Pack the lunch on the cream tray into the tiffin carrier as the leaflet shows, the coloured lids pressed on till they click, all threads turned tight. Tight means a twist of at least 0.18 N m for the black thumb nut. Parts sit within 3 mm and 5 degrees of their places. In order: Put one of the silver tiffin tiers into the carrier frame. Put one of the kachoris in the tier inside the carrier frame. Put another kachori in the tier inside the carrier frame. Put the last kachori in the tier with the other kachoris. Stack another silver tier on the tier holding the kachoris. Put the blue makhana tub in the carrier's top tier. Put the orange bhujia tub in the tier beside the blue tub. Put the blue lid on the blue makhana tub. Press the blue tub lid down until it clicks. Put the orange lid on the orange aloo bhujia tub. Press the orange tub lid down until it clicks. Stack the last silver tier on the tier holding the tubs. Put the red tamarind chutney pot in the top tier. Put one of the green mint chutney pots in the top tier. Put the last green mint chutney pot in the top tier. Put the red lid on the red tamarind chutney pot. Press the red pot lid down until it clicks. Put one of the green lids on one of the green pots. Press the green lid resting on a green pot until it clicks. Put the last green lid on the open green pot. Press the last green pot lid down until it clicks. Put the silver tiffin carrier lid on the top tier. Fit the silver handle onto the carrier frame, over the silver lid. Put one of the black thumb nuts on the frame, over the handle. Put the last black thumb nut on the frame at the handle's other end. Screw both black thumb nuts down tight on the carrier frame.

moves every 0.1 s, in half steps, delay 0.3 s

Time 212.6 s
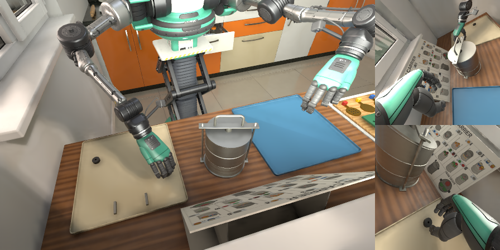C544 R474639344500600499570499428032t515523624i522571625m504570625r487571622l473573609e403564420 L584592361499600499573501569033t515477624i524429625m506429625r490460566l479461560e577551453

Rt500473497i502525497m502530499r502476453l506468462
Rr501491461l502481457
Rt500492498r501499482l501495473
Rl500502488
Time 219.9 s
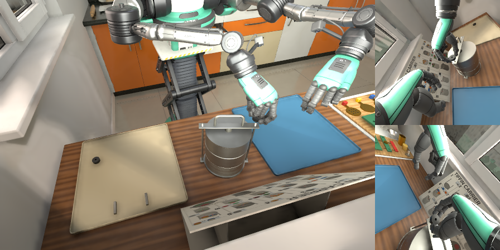C544 R547598357501600500570499429021t515527624i524563626m506563626r490541558l478541552e452547408 L584592361499600499573501569033t515477624i524429625m506429625r490460566l479461560e577550453

R497498500
hold
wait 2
R501510502498498501500
R501520502
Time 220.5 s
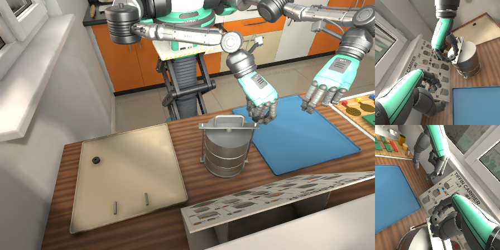C544 R547598357501600500570499429021t515527624i524563626m506563626r490541558l478541552e451547408 L584592361499600499573501569033t515477624i524429625m506429625r490460566l479461560e577550453

R501522502
R500518500
hold
hold
hold
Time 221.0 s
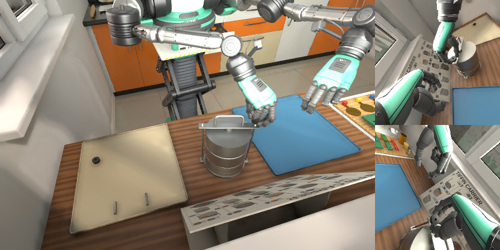C544 R547602357500600499571499429021t515527624i524563626m506563626r490541558l478541552e452549408 L584592361499600499573501569033t515477624i524429625m506429625r490460566l479461560e577550453

R498500501500544500500e514506501
R498500501500588500500
R500500500500608500500
R500500500498604501500m499495498r500501500
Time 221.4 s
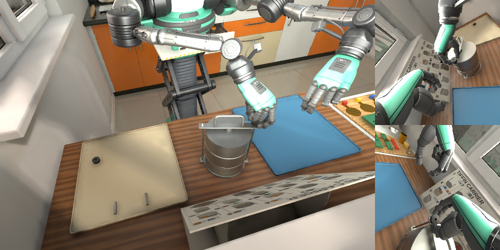C544 R547603357500600499569499427021t515527624i524563626m506563626r490541558l478541552e453550408 L584592361499600499573501569033t515477624i524429625m506429625r490460566l479461560e577550453

R500498503498568501500
hold
hold
R498498501
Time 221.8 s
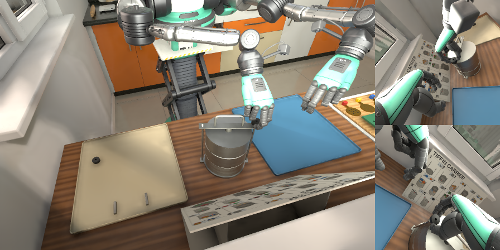C544 R547603357500600499504499400021t515528624i524563626m506564626r490542558l478541552e466549411 L584592361499600499573501569033t515477624i524429625m506429625r490460566l479461560e577550453

Rt501506499i500497499m500496499
Rt500502500i500499500m500499500
Rt500499500i500501500m500501500
Rt500499500i500501500m500501500
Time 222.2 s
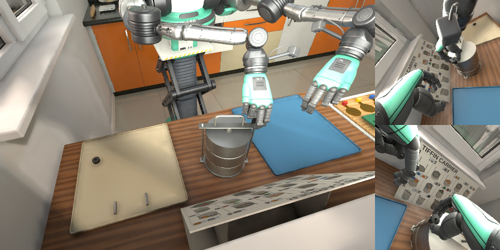C544 R547603357500600500499499400021t515527624i524563626m506563625r490542558l478541552e467549412 L584592361499600499573501569033t515477624i524429625m506429625r490460566l479461560e577550453

Rt500498500i500502500m500502500
Rt500497500i500503500m500503500
Rt500495500i499507500m500506500r500500501l500499501
Ri500507500m500506500r500500503l501498503
Rt500498500i500505500r500499504
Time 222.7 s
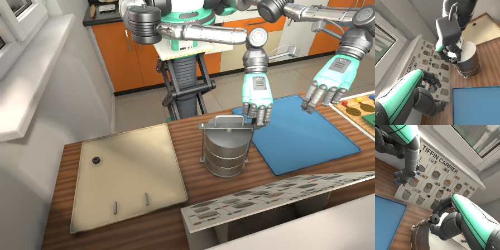C544 R547603357499600499499499400026t515525625i524566626m506566626r490542558l478541552e467549412 L584592361499600499573501569033t515477624i524429625m506429625r490460566l479461560e577550453

R500500500r500500504l501499505
Rr500500503
Rr500500502l500500503
Rr500500502l500500502
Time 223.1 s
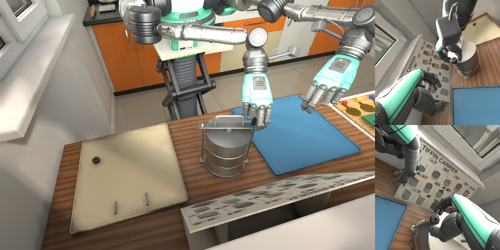C544 R547603357499600499499499400036t515521625i524572626m506572626r490541561l479539555e467549412 L584592361499600499573501569033t515477624i524429625m506429625r490460566l479461560e577550453

Rl500500502
Rr500500502
Ri500499500r500499501
Rr500499501
hold
R500496500
R500480500e498482501
R496460501
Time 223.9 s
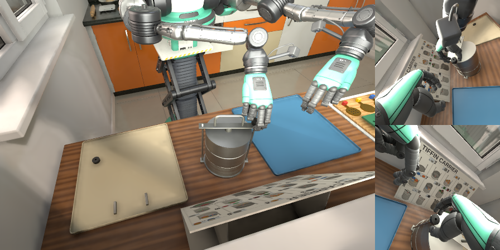C544 R547603357499600499499499400035t515522625i524571626m506572626r490541566l478539560e467549412 L584592361499600499573501569033t515477624i524429625m506429625r490460566l479461560e577550453

R476444502500496500500 L500498500500494500500
R450438502500490500500 L497496500500484500500
R420452500500486500500 L493492501500474500500
R400476501500486500500 L486482501500468500500
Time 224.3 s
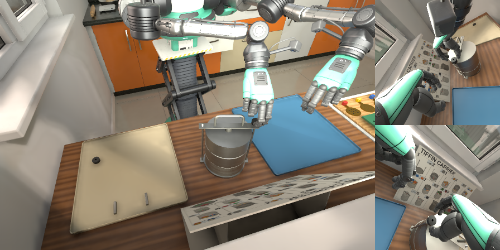C544 R545596358500600499501499400035t515522625i524571626m506572626r490541566l478539560e464545411 L584592361499600499572502570033t515477624i524429625m506429625r490460566l479461560e578552454

R390496502500488500500e381498494 L479476499500464500500
R389506503502488499500e382502504 L476472499500460500500
R392514503503488500500e385504514 L474470500500460500500
R392518503501488502500 L473466499500460500500
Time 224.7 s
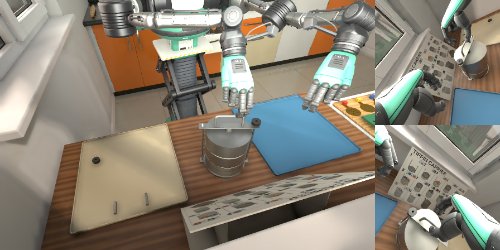C544 R526589358500600498510498401035t515522625i524571626m506572626r490541566l478539560e442543408 L581589361499600499555501584033t515477624i524429625m506429625r490460566l479461560e585563459

R394522504501490502500 L473468499500460500500
R394526504501490502500 L472470500500460500500
R396528502502490499500 L470472498500460500500
R396528502502490499500 L470472498500460500500
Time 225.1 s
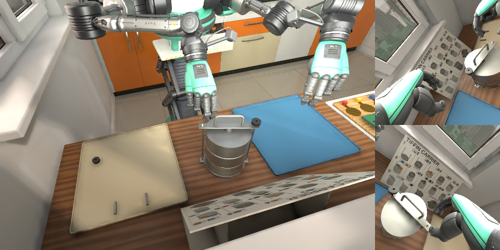C544 R504593358500600499518499402035t515522625i524571626m506572626r490541566l478539560e418545412 L576583360499600499528501596033t515477624i524429625m506429625r490460566l479461560e588565461

R396532502501490502500e418512554 L469474500500460500500
R396534502501490502500e427510557 L469478500500460500500
R399536503500492500500e431514561 L470482498500460500500
R399540503500492500500e437512562 L469484497500462500500
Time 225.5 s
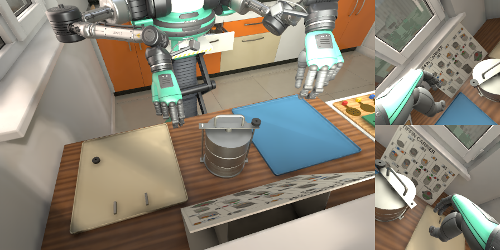C544 R481599358500600499526499403035t515522625i524571626m506572626r490541566l478539560e399549422 L570577360500600499499501600033t515477624i524429625m506429625r490460566l479461560e586565460

R399540503500490500500 L470490498500460500500
R400540501502490499500 L469494500501460502500
R402542503500490500500 L467494498500460500500
R402546503500492500500 L469504500500460500500
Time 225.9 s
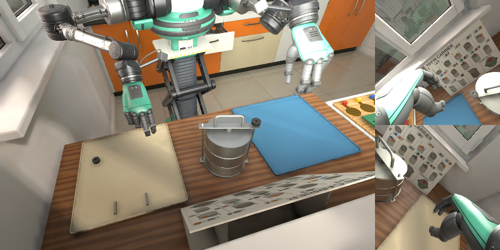C544 R460608359500600499532499405035t515522625i524571626m506572626r490541566l478539560e385551435 L563574360500600499470500595033t515477624i524429625m506429625r490460566l479461560e581563456

R402548503500492500500 L470512498500462500500
R404548503500490500500 L472518497500462500500
R406552502500490500500 L470528498500460500500
R408554501501490502500 L472538500500460500500
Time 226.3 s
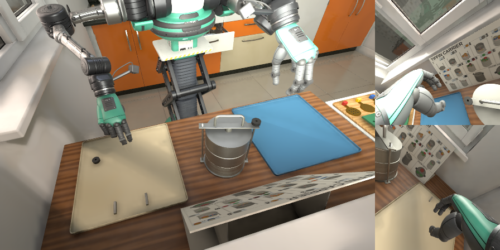C544 R439617359501600499539499408035t515522625i524571626m506572626r490541566l478539560e377554447 L557575359499600499444500583033t515477624i524429625m506429625r490460566l479461560e574561452

R412556502501490502500 L473548499500462500500e458502490
R417554503500492500500 L475556497500464500500e462494492
R430548503500492500500 L479558499500468500500e471490493
R444542501500494500500 L483558501500474500500e479494494
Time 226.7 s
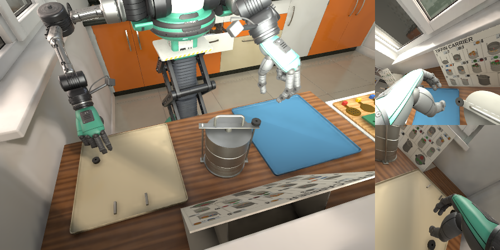C544 R419629359500600500545500411035t515522625i524571626m506572626r490541566l478539560e374554453 L551582359500600499423500563033t515477624i524429625m506429625r490460566l479461560e565562449

R462532500500494500500 L489546499500480500500e483494495
R474520500 L493534498501486502500e486492499
R488510502498498501500 L497516500
hold
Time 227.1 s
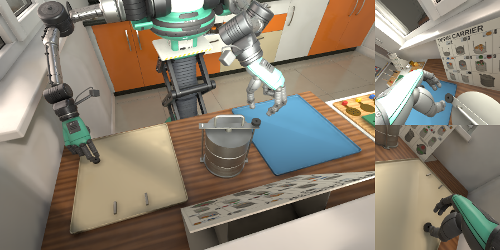C544 R407638360501600500549500413035t515522625i524571626m506572626r490541566l478539560e374554453 L547594359500600499412500547033t515477624i524429625m506429625r490460566l479461560e560560448

R501500502
hold
R500502500t500499500i500502500m501501500 L500502500
R501512502 L499510498
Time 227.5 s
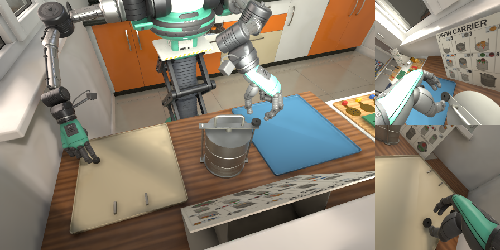C544 R405639360500600499550499413035t515522625i524571626m506572626r490541566l478539560e375554453 L546596359499600500410499544033t515477624i524429625m506429625r490460566l479461560e559559448

R501526504 L500520497501502502500
R501534504 L500524497e503500500
R501538504 L500524500e506498501
R501532502 L500520500e503500500
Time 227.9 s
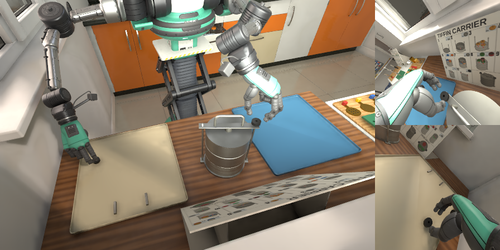C544 R405642360500600499550499413037t515521625i524573626m507573626r490541566l478539560e375555452 L546599358499600500410499545033t515477624i524429625m506429625r490460566l479461560e558560448

R501520502 L500518500e501500502
R500510503
hold
hold
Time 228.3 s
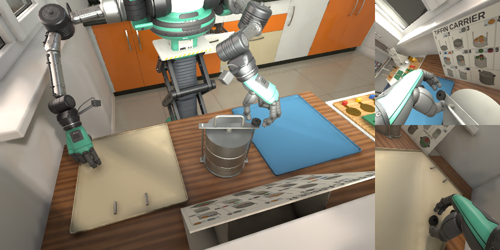C544 R405649360500600499550499413037t515521625i524573626m507573626r490541566l478539560e376556449 L546603358499600501411499545033t515477624i524429625m506429625r490460566l479461560e559560448

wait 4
R503500500
hold
hold
hold
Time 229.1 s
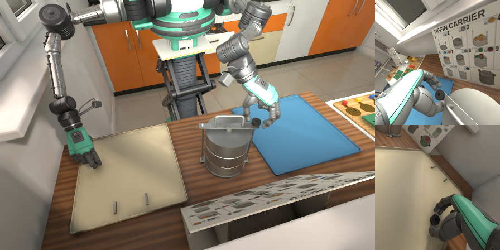C544 R405649361500600499550499413037t515521625i524573626m507573626r490541566l478539560e376555449 L546604358499600501411499545033t515477624i524429625m506429625r490460566l479461560e559560448

R497498500500502500500t500506500i500493500m500494500
R496498501
R496498501t500506500i500493500m500493500
Rt500505499i500493499m500493499
Rt500505500i500493500m500493500
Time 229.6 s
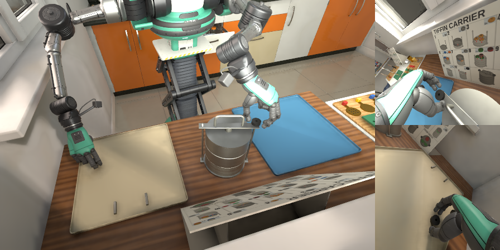C544 R405649360500600499549499413032t515523625i524570626m507570626r490541566l478539560e376555449 L546604358499600501411499545033t515477624i524429625m506429625r490460566l479461560e559560448

Rt500500499i500494500m500496500
Rt500504499i499499499m499498499
Rt501509498i499498499m499498498r500500497l501500497
hold
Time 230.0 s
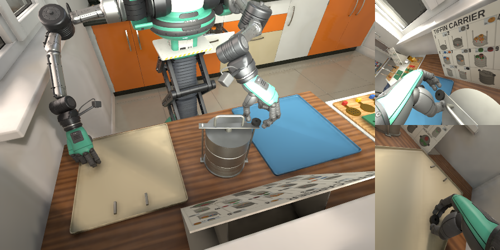C544 R405649361500600499549499413022t515526625i524563626m507563626r490541566l478539560e376555449 L546604358499600501411499545033t515477624i524429625m506429625r490460566l479461560e559560448

Rt501509498i500496499m500497498r500500497
Rm500496498r500500497l501500497
hold
Rm500496499r500500497
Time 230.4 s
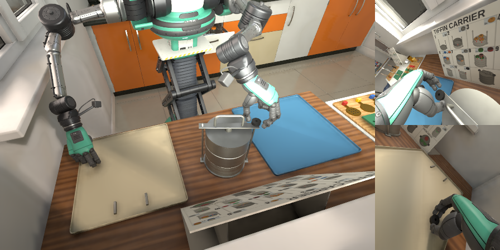C544 R405649361500600499549499413021t515528624i524564626m506564626r490541563l479539557e376555449 L546604358499600501411499545033t515477624i524429625m506429625r490460566l479461560e559560448

R500494500r500501497l500501498
R502478499
R507458499500498500500
R528438500500494500500r500501499l500501499
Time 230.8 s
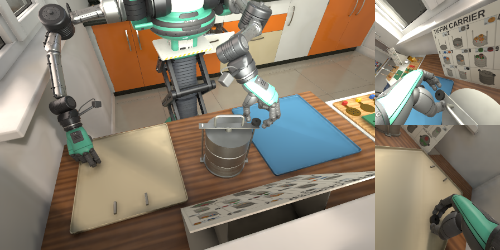C544 R405649361500600499549499413021t515528624i524563626m506564625r490540560l479539555e376555450 L546604358499600501411499545033t515477624i524429625m506429625r490460566l479461560e559560448

R553426498500490500500
R573424497500490500500
R586430497501490502500
R593436497500490500500
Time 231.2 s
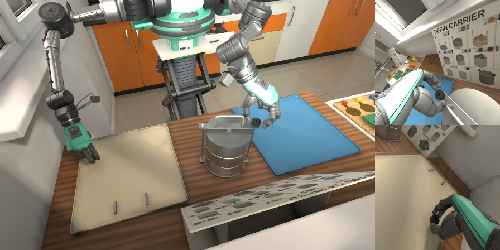C544 R409639360500600499552499414021t515528624i524563626m506563625r490542558l479541553e375554453 L546604358499600501411499545033t515477624i524429625m506429625r490460566l479461560e559560448

R596440497500490500500
R597444498500490500500
R600446499500490500500
R601450497500490500500
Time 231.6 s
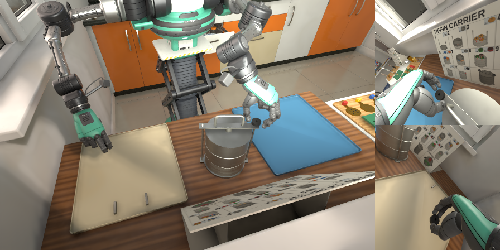C544 R427625360500600499558499418021t515528624i524563626m506563625r490542558l479541553e376553450 L546604358499600501411499545033t515477624i524429625m506429625r490460566l479461560e559560448

R601452497502490499500
R601452497502490499500e532490448
R601454497499490498500e538484446
R603456496497490500500
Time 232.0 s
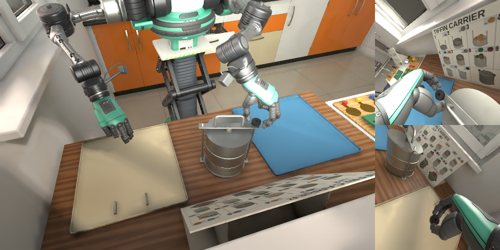C544 R448614359500600499564500423021t515528624i524563626m506563625r490542558l479541553e381553441 L546604358499600501411499545033t515477624i524429625m506429625r490460566l479461560e559560448

R604460498500490500500
R607462498500490500500
R605466499500490500500
R604468498499490498500t500507499i498495499
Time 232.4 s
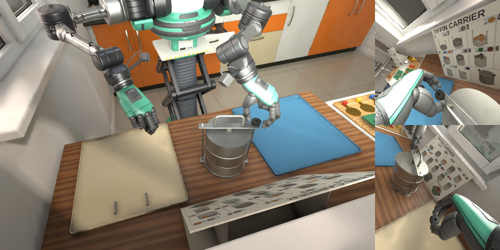C544 R470604359500600499569499428021t515528624i524563626m506563625r490542558l479541553e390550429 L546604358499600501411499545033t515477624i524429625m506429625r490460566l479461560e559560448

R601474497499490498500
R588484498500490500500e562490462
R571496499500492500500e556490470
R547506500499492498500
